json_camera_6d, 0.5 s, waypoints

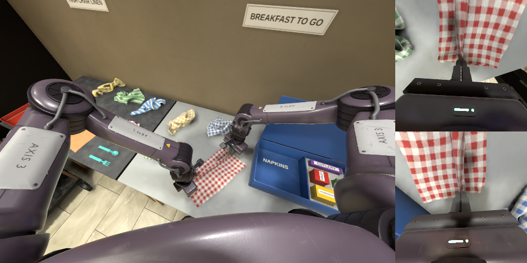R 186 115 731, 0 62 79, -62 -62 48, 2. L -51 261 616, 1 62 79, 61 62 -49, 2. Base. Head -8 52. Camera 670, 0 -61 -79
{"right": {"position": [0.186, 0.115, 0.731], "rotation": [-0.786, 0.487, -0.380, -0.618, -0.620, 0.484], "gripper": 0.002}, "left": {"position": [-0.051, 0.261, 0.616], "rotation": [0.789, -0.487, 0.374, 0.614, 0.620, -0.488], "gripper": 0.002}, "base": [0.000, 0.000, 0.000], "head": [-0.139, 0.906]}

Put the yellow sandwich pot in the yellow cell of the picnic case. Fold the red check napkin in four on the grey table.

{"right": {"position": [0.187, 0.120, 0.736], "rotation": [-0.787, 0.487, -0.379, -0.617, -0.621, 0.483], "gripper": 0.000}, "left": {"position": [-0.052, 0.267, 0.622], "rotation": [0.789, -0.490, 0.371, 0.614, 0.623, -0.483], "gripper": 0.004}, "base": [0.000, 0.000, 0.000], "head": [-0.139, 0.905]}
